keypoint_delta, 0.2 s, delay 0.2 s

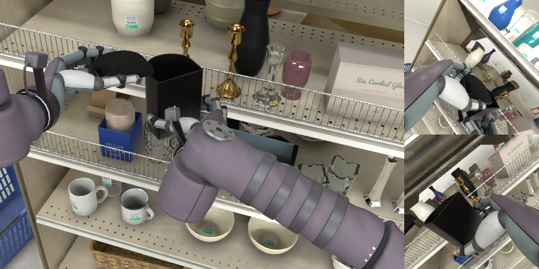R -16 542 675, -52 31 80, 84 0 55, 86, tips 15 -7 140, 21 94 141, 3 94 141, -13 95 136, -27 92 121. L -108 442 639, 83 22 51, 54 -8 -84, 84, tips 20 -9 144, 28 -98 143, 4 -118 140, -13 -118 135, -29 -115 116. Camera 1677, 4 66 75, 100 -6 0

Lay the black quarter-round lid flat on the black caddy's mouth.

R500500500512499508487499491t501526501i500485500m501492499r500496500l500500500 L515498509492502511510500486t502481499i497520500r500501500l500501500
